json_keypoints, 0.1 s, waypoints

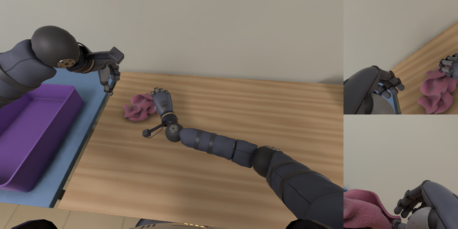R 616 78 888, 76 28 -58, 54 20 82, 9, tips 15 38 123, 21 61 125, 4 63 125, -13 60 122, -27 61 109. L 513 196 1068, 5 0 -100, -100 5 -5, 55, tips 15 -12 125, 21 -81 126, 4 -82 126, -13 -82 122, -27 -85 109. Base. Head 0 53. Camera 125 0 1409, 61 0 -80, 0 -100 0
{"right": {"points": [524.6, 44.2, 957.1, 608.4, 75.4, 875.8, 624.2, 81.2, 899.5], "thumb": [15.2, 37.6, 122.9], "index": [21.0, 60.7, 124.6], "middle": [4.2, 62.6, 124.8], "ring": [-12.6, 59.6, 122.0], "little": [-27.4, 61.2, 109.1]}, "left": {"points": [506.4, 195.8, 1187.9, 475.5, 197.8, 1066.0, 550.2, 193.9, 1070.1], "thumb": [14.8, -11.7, 124.8], "index": [21.3, -81.3, 125.6], "middle": [4.0, -82.0, 125.8], "ring": [-12.8, -81.8, 121.9], "little": [-27.4, -84.7, 109.4]}, "base": [0.0, 0.0, 0.000], "head": [-0.001, 0.920]}

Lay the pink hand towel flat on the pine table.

{"right": {"points": [524.9, 45.6, 958.1, 608.6, 75.6, 876.3, 624.1, 81.1, 899.1], "thumb": [14.5, 35.7, 124.5], "index": [21.0, 58.7, 125.6], "middle": [4.2, 58.6, 125.8], "ring": [-12.6, 59.2, 122.0], "little": [-27.3, 60.9, 109.1]}, "left": {"points": [506.3, 195.7, 1187.9, 475.3, 197.8, 1066.1, 550.3, 193.9, 1070.1], "thumb": [14.8, -11.4, 124.8], "index": [21.3, -81.2, 125.6], "middle": [4.0, -82.1, 125.8], "ring": [-12.7, -82.0, 122.0], "little": [-27.0, -84.0, 109.4]}, "base": [0.2, 0.0, -0.001], "head": [-0.001, 0.922]}
